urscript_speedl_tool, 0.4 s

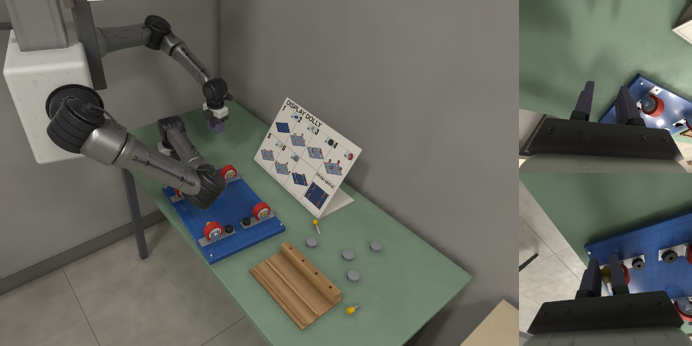R -265 938 1159, -2 100 2, 91 1 41, 17. L -128 903 1379, 0 100 0, 76 0 -65, 36. Base. Camera 1052, 4 63 77, 100 -6 0

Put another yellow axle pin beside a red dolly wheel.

speedl(in_tool([0.026, -0.002, 0.112, 0.00, 0.01, -0.25]), a=5) # right
rq_move(214) # right
speedl(in_tool([0.000, 0.000, 0.000, 0.00, 0.00, 0.00]), a=5) # left
rq_move(157) # left
set_base([0.000, 0.000, 0.000])
